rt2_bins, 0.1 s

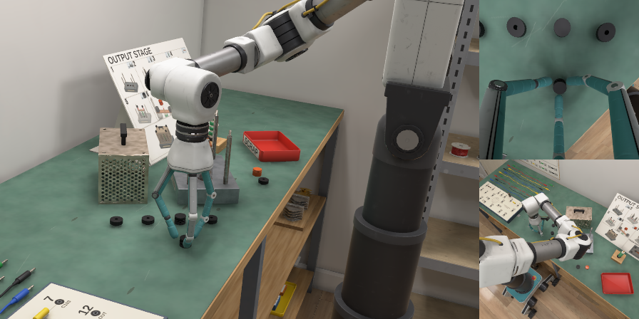R 372 4 20, 0 0 -100, -100 -5 0, 30, tips 0 -20 198, 17 11 199, -20 11 200. Base. Camera 8 906 560, 27 -89 -36, -94 -32 9

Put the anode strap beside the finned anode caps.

0 128 128 143 128 128 130 205 128 128 128 128 128 128 129 128 128 128 128 128
